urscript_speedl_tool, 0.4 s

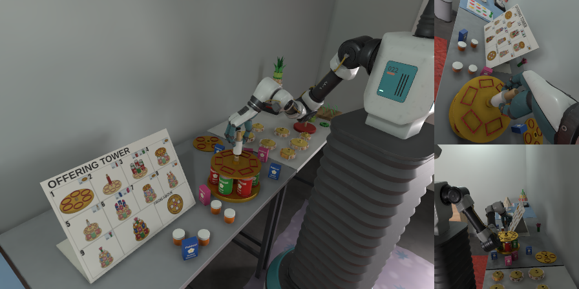R 113 516 916, 0 100 0, -94 0 -33, 24, tips 15 27 124, 25 67 125, 6 65 125, -10 43 56, -22 42 51. Base. Camera 721, 3 50 86, 100 -6 0

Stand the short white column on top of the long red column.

speedl(in_tool([0.005, 0.006, 0.002, 0.00, 0.00, 0.00]), a=5)
rq_move(231)
set_thumb([0.000, 0.000, 0.000])
set_index([0.000, 0.000, 0.000])
set_middle([0.000, 0.000, 0.000])
set_ring([0.000, 0.000, 0.000])
set_little([0.000, 0.000, 0.000])
set_base([0.000, 0.000, 0.000])
